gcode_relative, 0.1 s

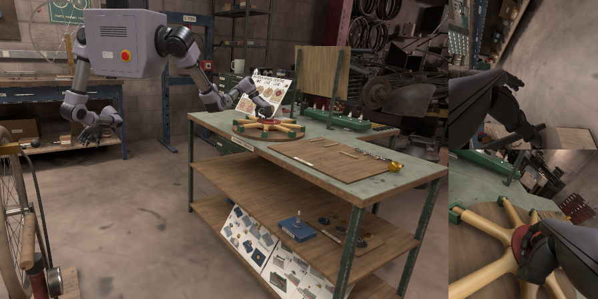R 537 -505 860, 0 -2 -100, -7 -100 2, 7, tips 14 31 108, 22 62 110, 5 43 69, -12 41 60, -27 38 55. L 188 445 667, -52 1 -85, -22 -97 12, 96, tips 15 12 123, 26 -105 124, 5 -106 125, -16 -106 122, -40 -102 103. Base. Camera -1075 -794 1232, 90 29 -33, 32 -95 4

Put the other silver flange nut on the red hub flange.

T1 G91 G1 X-0.9 Y-0.2 Z6.1 A0.0 B0.0 C0.0 S7.9
T1 M100 (thumb) 0.3 -1.3 0.1
T1 M100 (middle) 0.0 -0.5 1.2
T1 M100 (ring) 0.1 -0.2 1.8
